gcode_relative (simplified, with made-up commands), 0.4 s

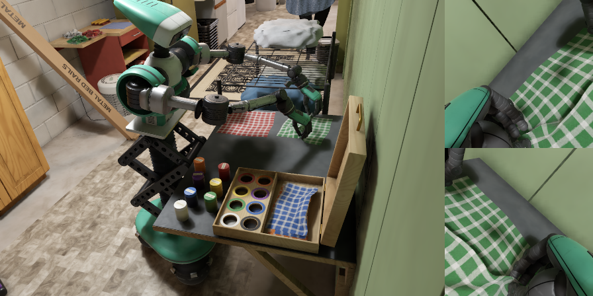R 632 92 25, 0 4 -100, 99 13 1, 0, tips 16 41 123, 21 56 125, 4 56 125, -12 51 122, -27 53 109. L 663 285 31, 2 -3 -100, -93 36 -3, 9, tips 15 -35 124, 21 -60 125, 4 -59 125, -13 -58 122, -28 -60 109. Base. Camera 725 -1252 837, -28 79 -55, 96 28 -8

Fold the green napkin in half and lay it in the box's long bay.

T2 G91 G1 X0.0 Y0.0 Z0.0 A0.0 B0.0 C0.0 S16.4
T2 M100 (thumb) 0.1 4.0 0.2
T2 M100 (index) -0.1 -3.6 0.0
T2 M100 (middle) 0.0 -3.2 0.0
T2 M100 (ring) 0.0 -5.0 -0.1
T2 M100 (little) 0.0 -4.4 0.0
